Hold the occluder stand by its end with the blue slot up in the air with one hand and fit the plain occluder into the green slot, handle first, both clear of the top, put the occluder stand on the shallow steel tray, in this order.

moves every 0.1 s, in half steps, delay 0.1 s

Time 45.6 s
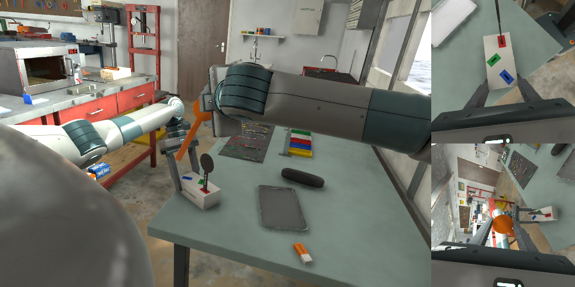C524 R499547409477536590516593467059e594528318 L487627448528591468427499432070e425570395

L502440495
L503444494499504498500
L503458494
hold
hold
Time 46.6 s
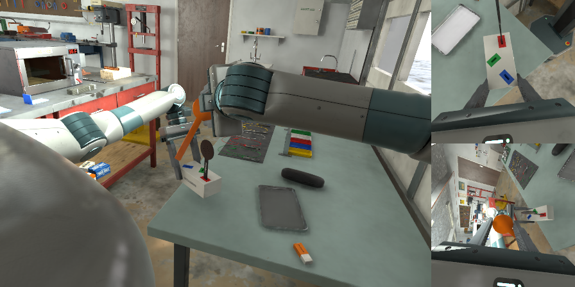C524 R499546409476536590517593467059e594528318 L487616447528590467424500435070e425566396

R487460498515480490500 L464438476498518496500e470474512
R485450497520474487500 L451418465497526495500e449462514
R482442496524468485500 L443404454494532494500e436446517
R482436496527466483500 L446394443494536494500e435432519
R479434495527464483500 L460390435492538493500e448422517
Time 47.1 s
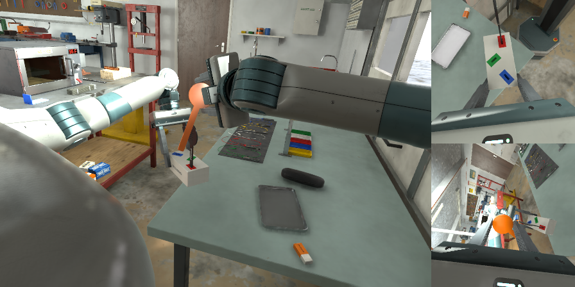C524 R496537409464527589529594483059e597524315 L479602442525589462415502448070e415561399

R482434496526464481500 L484388429493538495500e464414513
R481434494526464481500 L504388425492538493500e484408513
R481434494526464481500e513470477 L520390420494538494500e500406509
R481436494527464483500 L526394422494536494500e509404509
R478440498525466484500 L525410434494530494500e512416505
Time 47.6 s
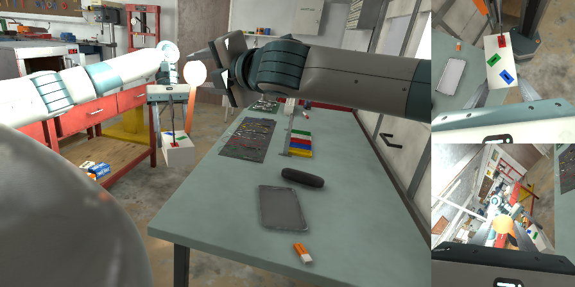C524 R492524409445517582543590510059e601517309 L477580427517587454404504473070e406544402

R476448502524468485500e498462492 L520430448495522496500e515432503
R468468513518476488500e482466512 L512458468e514454497
R463486525512484493500e474490528 L505476484496506497500e512470500
R464508526507492496500e474512535 Le508480502
R473520522e481526531
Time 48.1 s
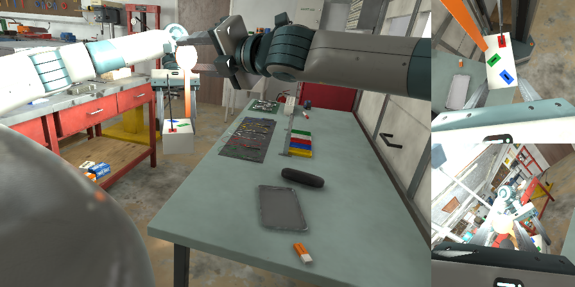C524 R486517411432512572546583530059e599510309 L481569419513585450401506485070e406530402

R485522510e489532522 L501496497500500500500e506484499
R494518501e495526512 Le505484502
Re500516504
R500504496
hold
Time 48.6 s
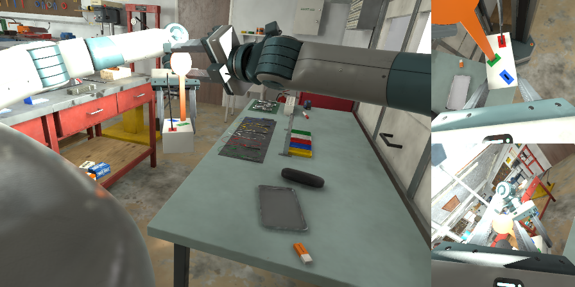C524 R483521414431511572547583531059e597515313 L481569419513585450401506485070e405527402

hold
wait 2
R500498496
R500500496
R500502496
R500504496
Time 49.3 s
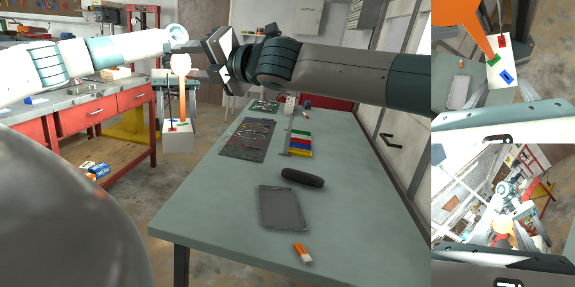C524 R483521414431512572547583531059e597515313 L481569420513585450401506485070e405527402

R500504496
R500504496
R500506496
R502506495
R502508495
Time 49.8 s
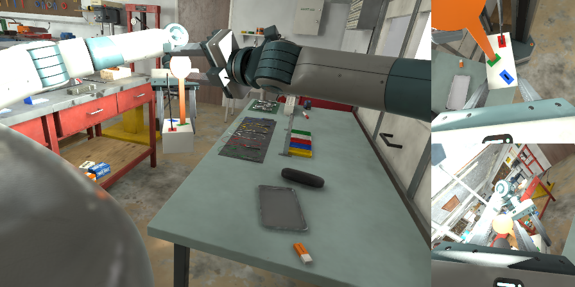C524 R483523414431512572547583531059e597517313 L481569420513585450401506485070e405527402

R502510495e503516501
R500512496e500522504
R500512496e502526504
R502512495e500528504
R502512495e501520502
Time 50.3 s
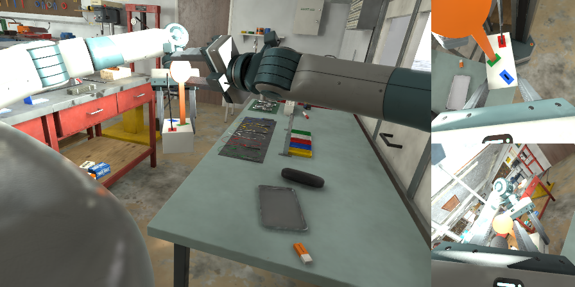C524 R483525413431512572547583532059e597520314 L481569420513585450401506485070e405527402

R502512495e499520503
R502512495e502514499
R502512495e499516503
R502512495e499516503
R500512496e499516503
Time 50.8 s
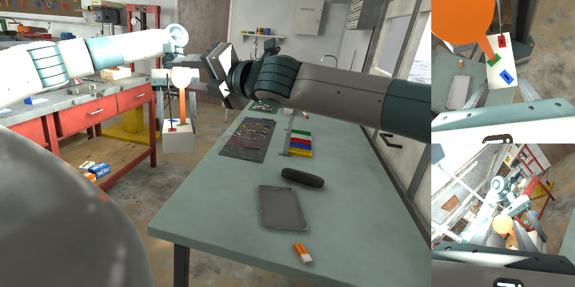C524 R484528413431512572547583531059e598524314 L481569420513585449401506485070e405527402

R500514496e502512499
R500514496e502512499
R502512495e502510499
R502510495e502514499
R502512495e501522502
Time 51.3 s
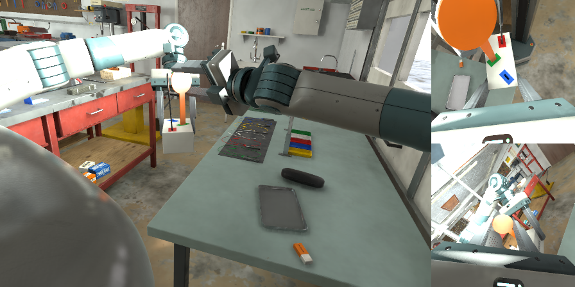C524 R484531413431512572547583532059e598527314 L481569420513585449401506485070e406527402

R500512496e499528503
R501512497e504528503
R500512496e501526502
Re500514500
hold
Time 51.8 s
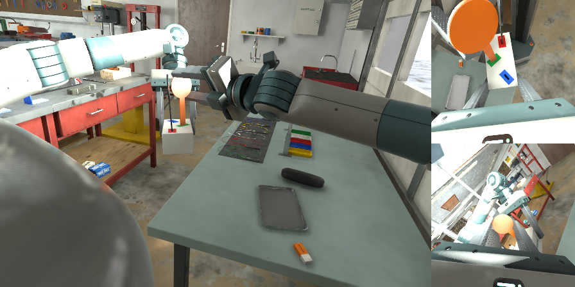C524 R484534412431511572547583532059e598532314 L481570420512586450401505485070e405527402

hold
hold
R501502497499500498510
hold
hold
hold
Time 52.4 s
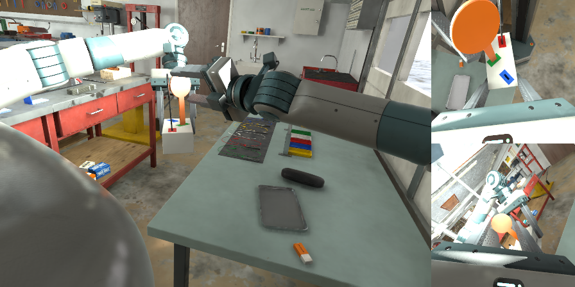C524 R484534412431512572547582532069e598532314 L481569420513585450401506485070e405527402

R502498495
R508496486
R519492472499502498504 L500498496500502500500
R529486452494506494500 L505500493500508500500
R533482432492512489507 L513502491500514500500e531490499
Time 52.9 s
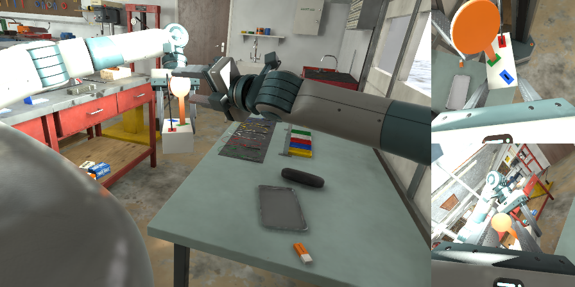C524 R485534411432512572547582531073e600532312 L481569420513585450401506485070e405527402

R535476417485518481500 L522506486498526501500e556482499
R532474408480524477506 L528508485500536500500e572474497
R529470402476528472500 L533510482500542500500e587474496
R528472401475530470506 L533512482500544500500e589476492
R527470403475530470500 L536512483500546500500e594476488
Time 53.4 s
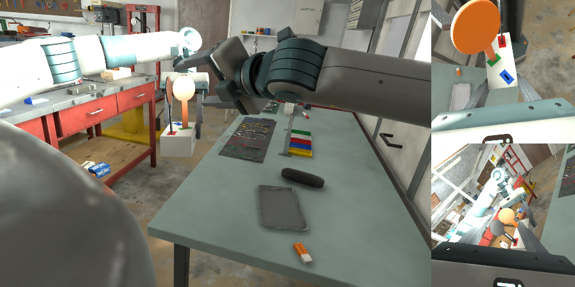C524 R492530395444528578560578515086e605516304 L485571418503585448400506504070e415523402

R528470405475530470507 L534514484500548500500e593476483
R528470409473530471500 L536514483500548500500e597480481
R529470411472530470506 L536514483500546500500e596484479
R527468412472530470500 L537514484500546500500e595484473
R525466409474530469506 L535512485502546499500e590484473
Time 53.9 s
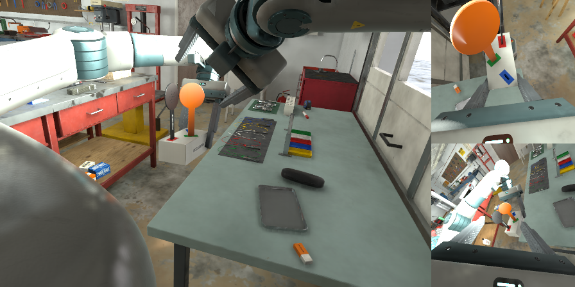C524 R498524377469551580575565488105e599487296 L493575415485585449407506537070e432518399

R525466400475530470500 L535512485502548499500e593484470
R526464390475532470506 L535512485500548500500e593490465
R529466382473532471500 L535512485501548502500
R528466380473530471503 L538514486501548502500
R524470394478524476500 L538514486500548500500
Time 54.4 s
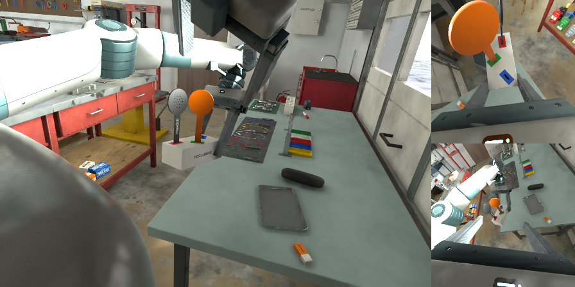C524 R505517356499568573581544461117e586462285 L500578412469585457425506566070e450515393

R517478415483518482500 L536516487500546500500
R511486449490512490500 L537514489500546500500
L537514489500546500500
R500496491496502497500 L536516492502548499500
L534518495502548499500
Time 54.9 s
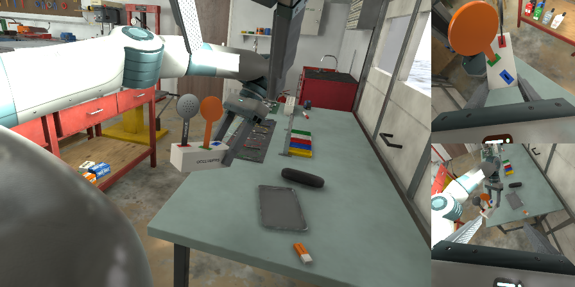C524 R509513341516575565580529447120e579452278 L509581410457585470452506587070e464518387

L534520500501548497500
L532520501499546498500e552512465
L531522503501546497500
L532522505501548497500
L533522507501548497500
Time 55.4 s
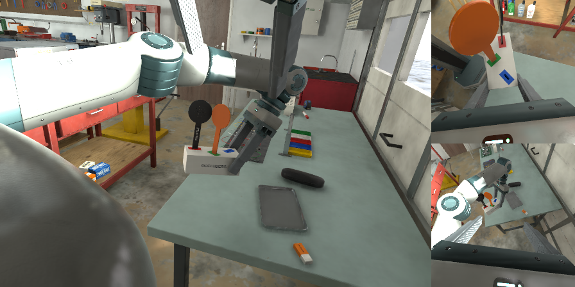C524 R509513340517575564580528446120e579451278 L516586410451586486484507599070e473519381

L533522507501548497500
L533522507501546497500
L533520507501546497500
L532520505500546496500
L534522504500548496500
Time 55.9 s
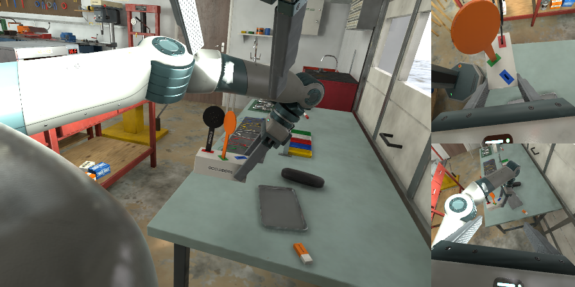C524 R509513340517575564580528446120e579451278 L524591412451587503519507598070e478521378

L535522506500548496500e514500488
L537522505501548497500
L535520506501546497500
L537520505501546497500
L537522505501546497500
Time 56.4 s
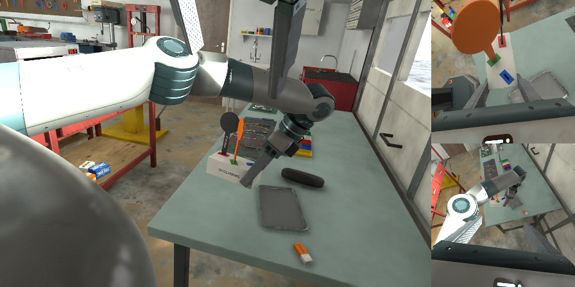C524 R509513340517575564580528446120e579451278 L532597414457588519551506586070e480521376

L537522505501548497500
L539522504500548496500
L539520504500548496500
L539520504500546496500
L539522504501546497500e499504498
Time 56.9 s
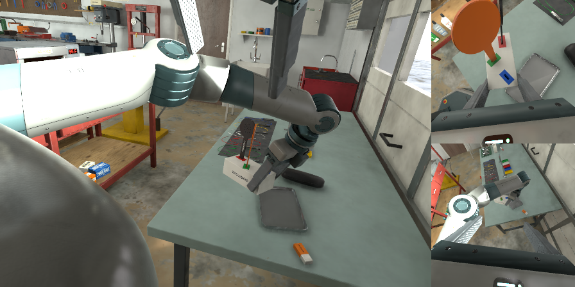C524 R509513340517575564580528446120e579451278 L540602415468589532577505564070e480522376

L538522502501548497500
L538522502501548497500
L539520501500548496500
L540520503500546496500
L540520503500546496500
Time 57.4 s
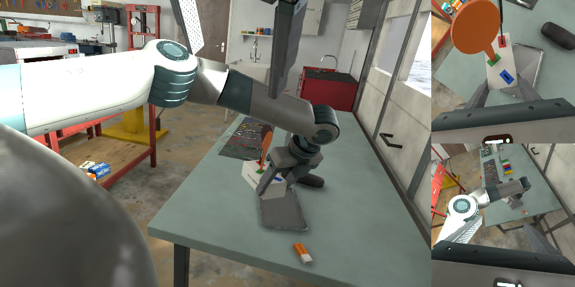C524 R509513340517575564580528446120e579451278 L549607416482590540594503534070e479522377

L539522501500546496500
L537526500500544496500
L534530500501540497500e495518503
L525544500501532497500e501530502
L517554498501522497500e502534499
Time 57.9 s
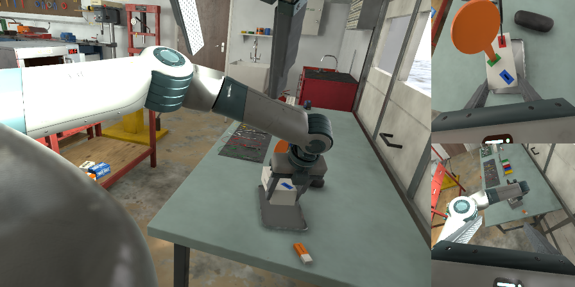C524 R509513340517575564580528446120e579451278 L557613417498590543600501502070e478525379

L508556498
L502546499
L499528498502502499500
L497512499
hold
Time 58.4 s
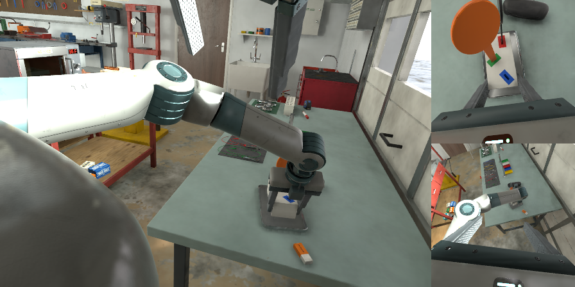C524 R509513340517575564580528446120e579451278 L560623417503590542600500492070e478532379

hold
L497496499
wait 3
R493498499 L496496500
R491500500
L494496501502500499500
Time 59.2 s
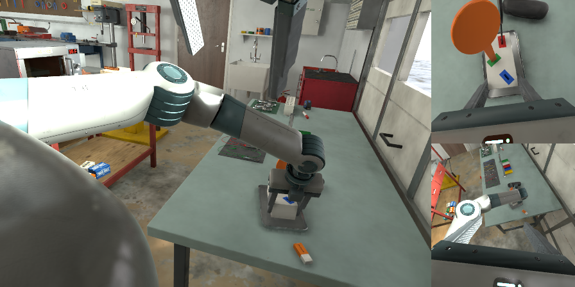C524 R509513340517575564580528446120e578451278 L560624417504590543600500492070e478532379

L496496500
hold
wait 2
L498500501
L498504501
L499508503503498501500
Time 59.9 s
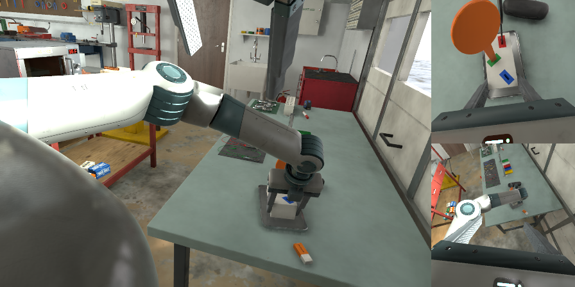C524 R508513341517575564580528446120e578451278 L560624417504590543600500492070e478532379

L501508502
L500510500
L497510499
L497508499
L497508499
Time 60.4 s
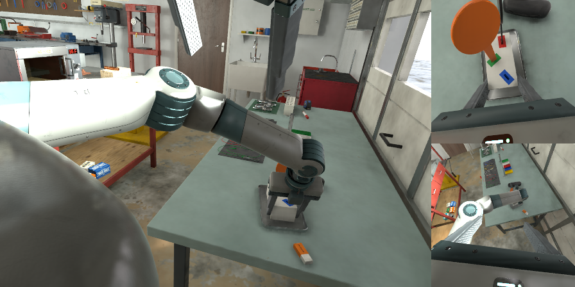C524 R508513341517575564580528446120e578451278 L560627418503590544600500493070e479534378

L497506499
L497506499
L497496499
hold
hold
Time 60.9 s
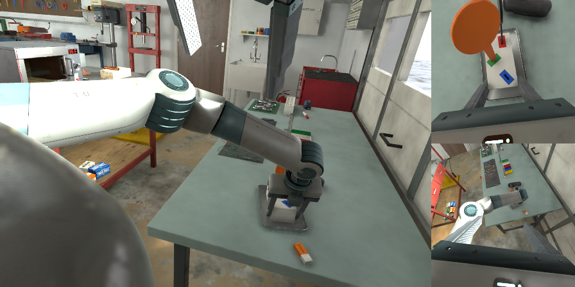C524 R508513340517575564580528446120e578451278 L560627418503590544600500493070e479535378

hold
hold
hold
L497498499500500500512
hold
hold
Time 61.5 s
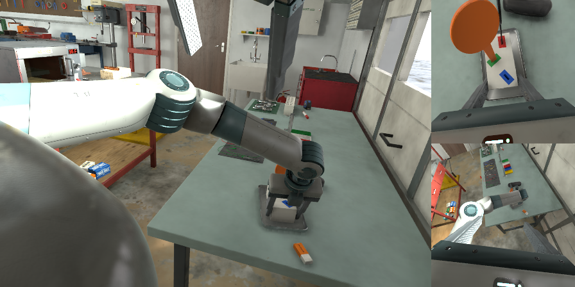C524 R508513341517575564580528446120e578451278 L560627418503590544600500493082e479535378

hold
L496492497500500500504
L496478493
L497458486499500498509
L495432478
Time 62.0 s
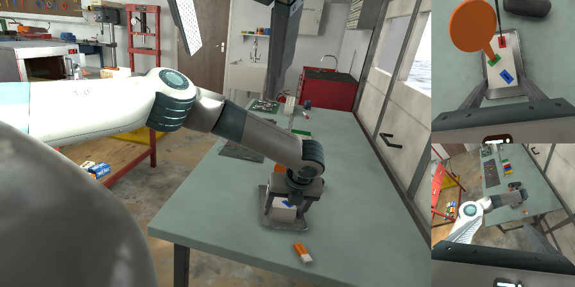C524 R508513341517575564580528446120e578451278 L560626417503590544600500493094e479535378

L494410469500500500509
L494392464e488424502
L495382462500500500508e490418499
L493378463e489418497
L493384463498500501503e490428494
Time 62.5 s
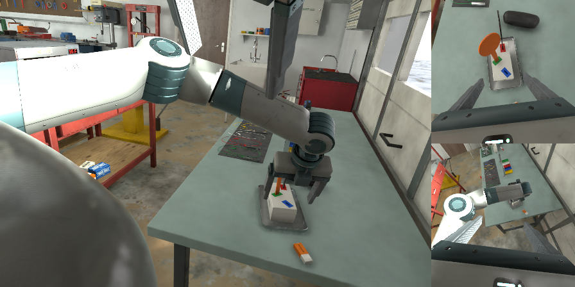C524 R508513341516575564580528446120e578451278 L560606411504590544600500493112e476521380

L494402469e493442492
L495430478
L498460488
L497482495
hold
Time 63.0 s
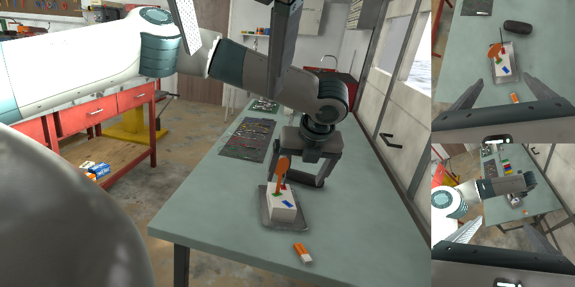C524 R508513341517575564580528446120e578451278 L559590406503590543600500493115e474509379

hold
hold
hold
hold
hold
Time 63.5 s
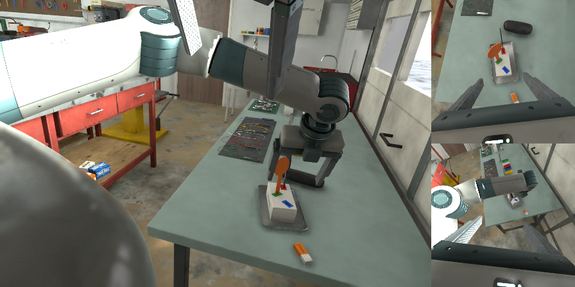C524 R508513341517575564580528446120e578451278 L559590406503590543600500493115e474509378

hold
hold
hold
hold
hold
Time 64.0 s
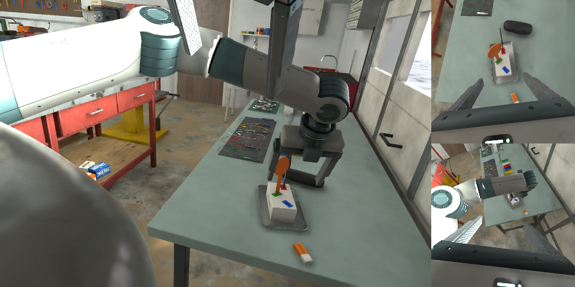C524 R508513341517575564580528446120e578451278 L559590406503590543600500493115e474509378

done
